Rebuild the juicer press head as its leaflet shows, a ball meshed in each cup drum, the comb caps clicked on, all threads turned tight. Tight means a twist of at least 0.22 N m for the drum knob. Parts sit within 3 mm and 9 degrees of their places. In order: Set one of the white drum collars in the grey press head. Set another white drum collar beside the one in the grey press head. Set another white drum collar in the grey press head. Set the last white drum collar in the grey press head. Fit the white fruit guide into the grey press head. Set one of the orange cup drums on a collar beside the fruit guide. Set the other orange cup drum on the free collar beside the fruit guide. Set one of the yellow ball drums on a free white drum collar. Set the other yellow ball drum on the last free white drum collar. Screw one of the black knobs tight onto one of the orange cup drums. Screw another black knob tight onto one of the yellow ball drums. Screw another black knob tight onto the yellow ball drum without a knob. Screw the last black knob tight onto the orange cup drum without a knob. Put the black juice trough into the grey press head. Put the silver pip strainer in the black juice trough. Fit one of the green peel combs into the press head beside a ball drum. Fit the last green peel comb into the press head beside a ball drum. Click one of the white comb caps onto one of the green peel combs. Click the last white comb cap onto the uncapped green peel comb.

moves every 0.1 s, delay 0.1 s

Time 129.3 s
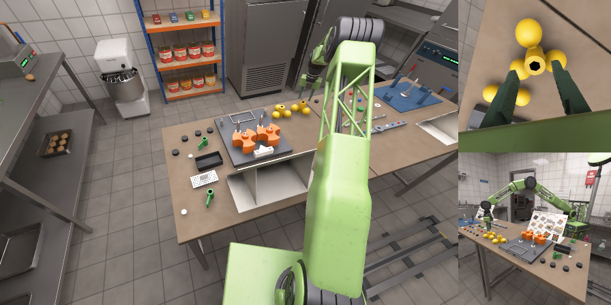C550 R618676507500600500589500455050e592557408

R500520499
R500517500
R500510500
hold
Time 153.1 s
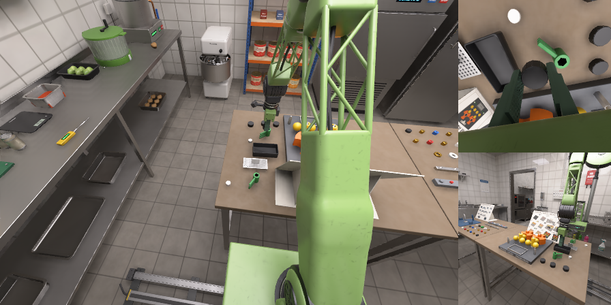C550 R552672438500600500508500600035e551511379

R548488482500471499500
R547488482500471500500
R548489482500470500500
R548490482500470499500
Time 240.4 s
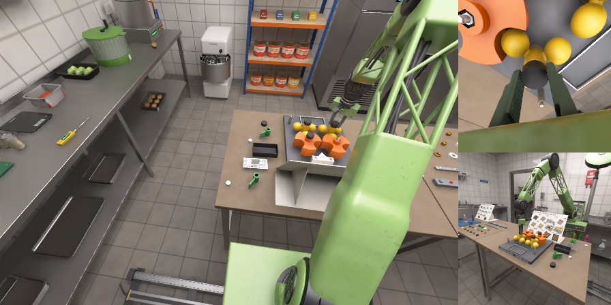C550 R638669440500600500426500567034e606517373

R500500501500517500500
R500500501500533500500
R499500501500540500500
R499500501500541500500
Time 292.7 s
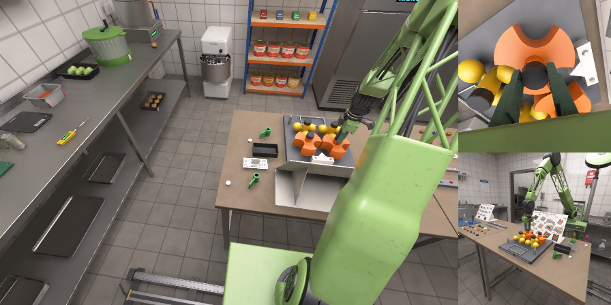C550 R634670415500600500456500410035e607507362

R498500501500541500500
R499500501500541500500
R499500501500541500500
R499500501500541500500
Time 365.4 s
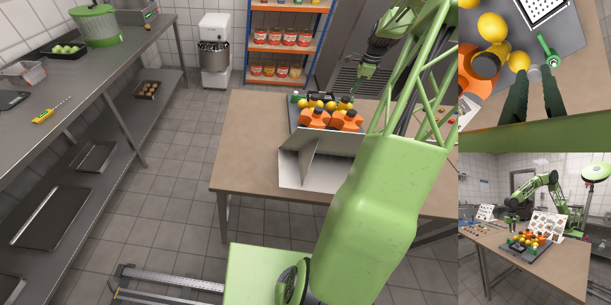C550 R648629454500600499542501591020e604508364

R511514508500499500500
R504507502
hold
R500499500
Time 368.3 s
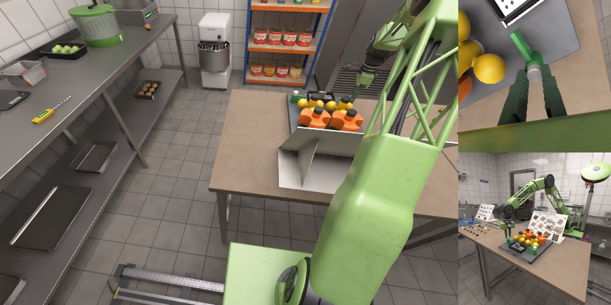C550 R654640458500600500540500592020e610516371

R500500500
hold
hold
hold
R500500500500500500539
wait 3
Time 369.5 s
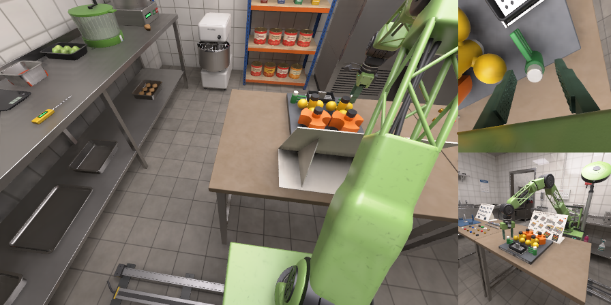C550 R654640458500600500540500592060e610516371

R500479500
R500468500
R500459500
R500452499
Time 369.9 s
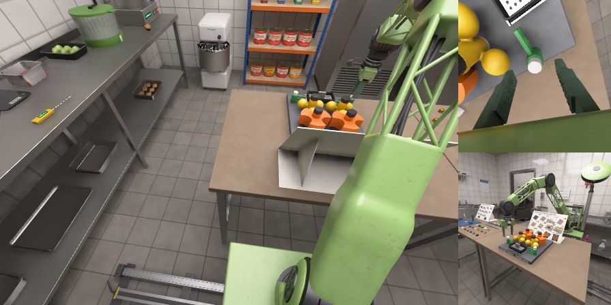C550 R654634458500600500540500592060e608513368

R500452500
R500455500
R500463500
R500474500
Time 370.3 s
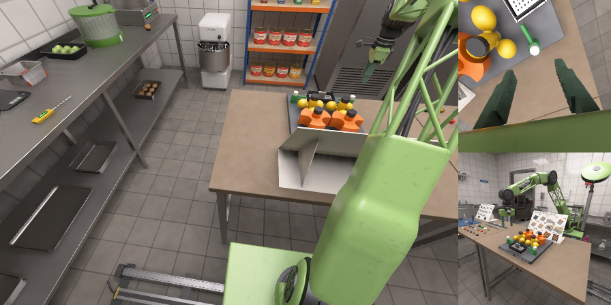C550 R654612458500600500540500592060e605507362

R500484500
R500493500
hold
hold
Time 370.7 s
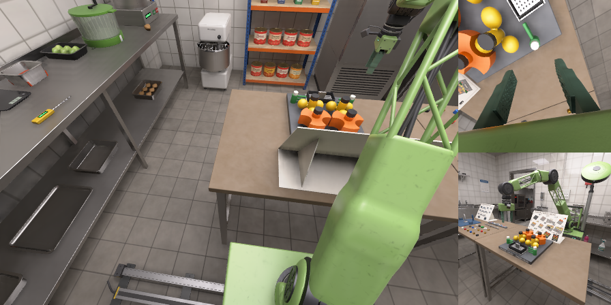C550 R654604458500600500540500592060e604505360

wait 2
R500501500
hold
R500501500
hold
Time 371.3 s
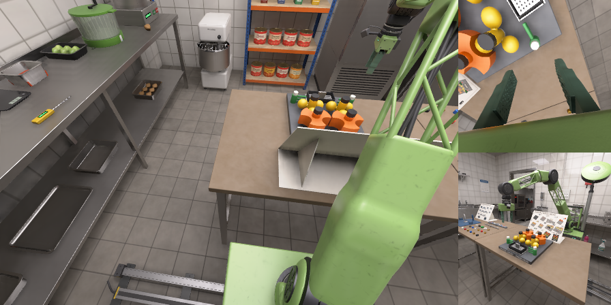C550 R654604458500600500540500592060e604505360

hold
hold
hold
hold
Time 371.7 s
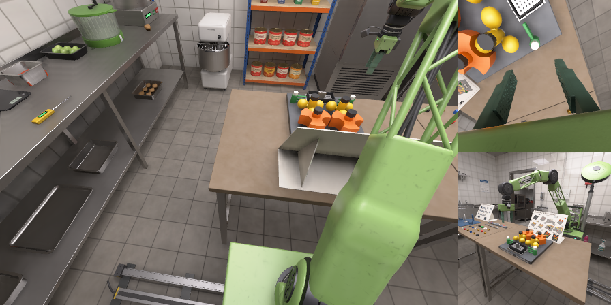C550 R654604458500600500540500592060e604505360

hold
hold
hold
hold
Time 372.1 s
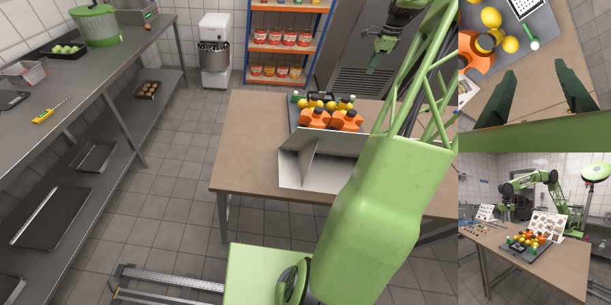C550 R654604458500600500540500592060e604505360

done
